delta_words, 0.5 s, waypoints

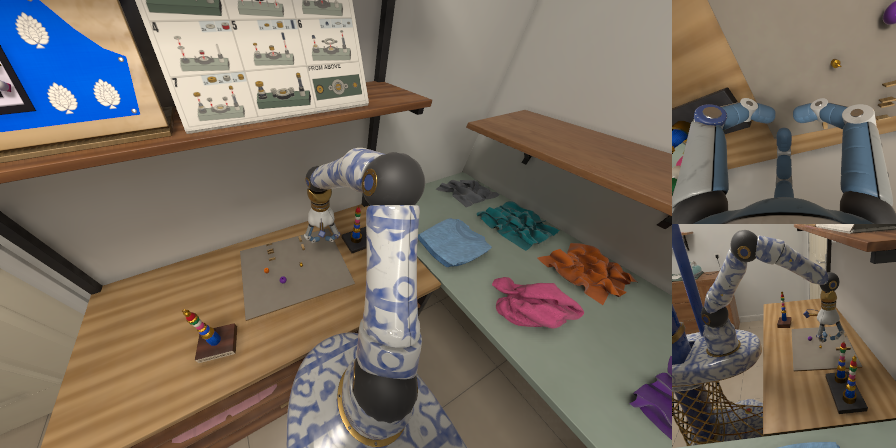R -49 605 553, 0 100 0, -90 0 43, 23, tips 0 -19 132, 17 10 133, -17 10 132. Base. Camera 1500, 0 69 72, 100 0 0

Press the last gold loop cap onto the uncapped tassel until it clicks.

R left 75 down 67 near 43 tipaway 0 open 1t500499500i500500500m500499500 B500500500
